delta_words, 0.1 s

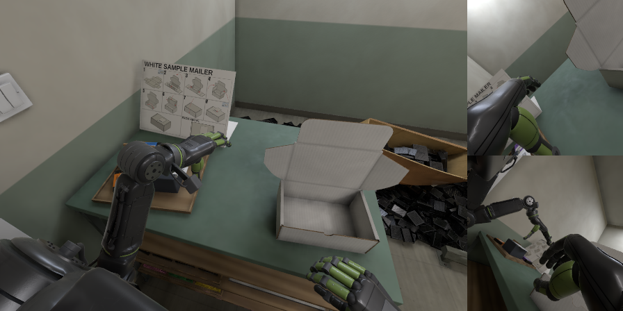R 169 476 120, -59 57 57, -41 -82 39, 26, tips 15 26 124, 21 67 125, 4 67 125, -12 68 122, -27 71 110. L -58 418 393, 21 93 30, -55 37 -75, 96, tips 15 29 113, 21 -121 115, 4 -121 116, -13 -121 113, -28 -118 91. Base. Head 26 44. Camera 1431, 0 70 72, 100 0 0

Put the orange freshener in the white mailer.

R left 1 open 1t500500500i500500500m500500500l500500500 L left 55 down 7 away 11 tipnear 2 ccw 4 tipleft 1t500493505i500511507m500510507r500507504l500510508 B500500500 E500500
